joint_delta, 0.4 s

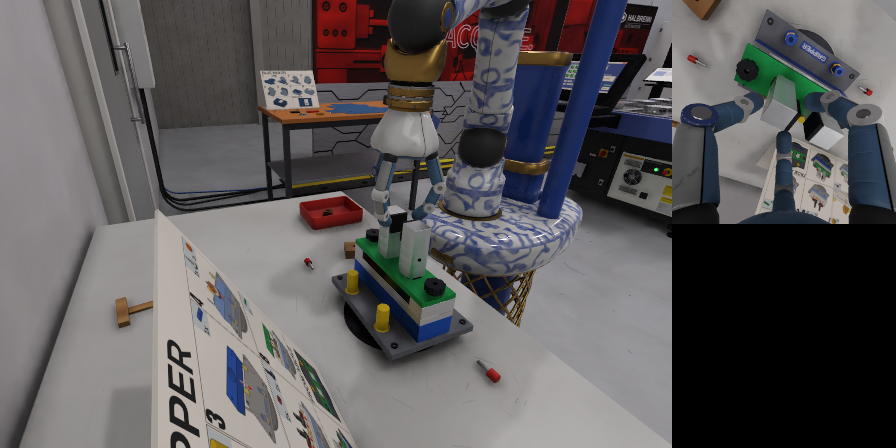R joints -27 19 -16 90 4 72 -63, 505 105 181, 0 -3 -100, 30 96 -3, 47, tips 0 -32 147, 27 16 146, -27 16 146. Torso joints 487. Base. Camera 899 411 394, -60 -67 -44, -75 66 2

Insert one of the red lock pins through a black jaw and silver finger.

R503489502443495569503499t500500500i500500500m501500500 B500500500
